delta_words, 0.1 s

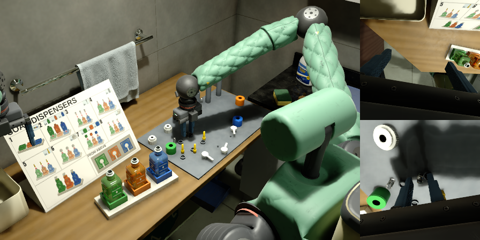R 23 917 1171, 0 100 0, 78 0 62, 29. L -456 639 741, 0 100 0, 80 0 61, 110. Camera 1776, 0 59 81, 100 1 0

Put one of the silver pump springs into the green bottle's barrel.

R near 1 tipaway 0 close 3 L right 0 tipaway 0
